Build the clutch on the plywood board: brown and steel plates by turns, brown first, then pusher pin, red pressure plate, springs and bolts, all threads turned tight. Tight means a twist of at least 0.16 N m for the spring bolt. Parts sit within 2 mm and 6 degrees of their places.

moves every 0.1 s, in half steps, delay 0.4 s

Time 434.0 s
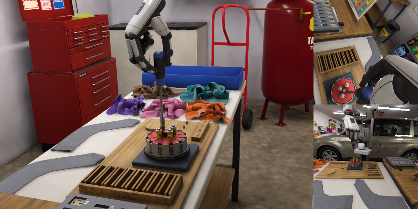C518 R498551506534594503407534489027t521541676i534590678m508588678r486561580l469559572e597490461

R509498504501588498500
R509498504501592498500
R509498504502596496500
R511498501502600496500
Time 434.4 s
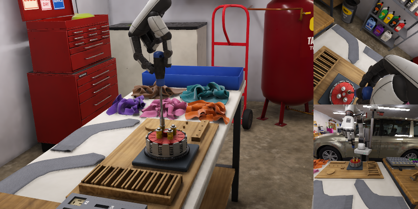C518 R499551507528594483419533548027t522542676i534591678m508588678r485561579l469559572e602487457

R511498501499600497500
R512498499499600497500
R512500497499602497500
R512498495499604497500
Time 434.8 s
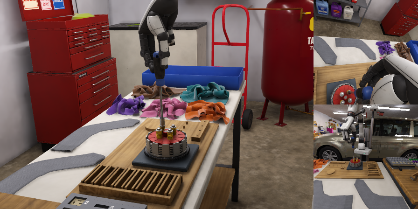C518 R499551507513594470462533587027t522542676i534591678m508588678r485561579l469559572e602486455

R510498494497602496500
R508500493496602498500
R506500492496602498500
R504500491496604498500
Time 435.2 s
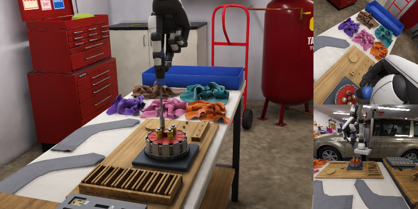C518 R500551507484594471542533585027t522542676i534591678m508588678r485561579l469559572e595489455

R503500490496604498500t500517495i498490497
R503500490497602501500
R502500492497604501500
R501500494497596501500
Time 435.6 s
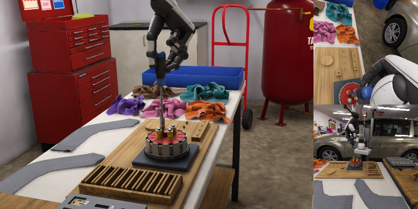C518 R500551506468594491590533529027t522542676i534591678m508588678r485561579l469559572e586496459

R498498495499588502500
R497498496498580504500
R498498499498568504500
R500498500499554502500
